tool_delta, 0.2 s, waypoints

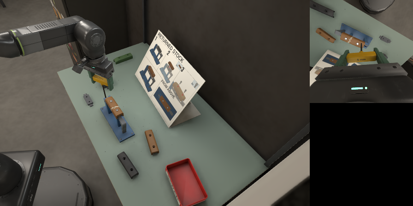R -201 613 590, 0 100 0, -89 0 46, 75. Base. Camera 865, 2 78 63, 100 -2 0

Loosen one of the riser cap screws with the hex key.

R493482513500500500490 B500500500
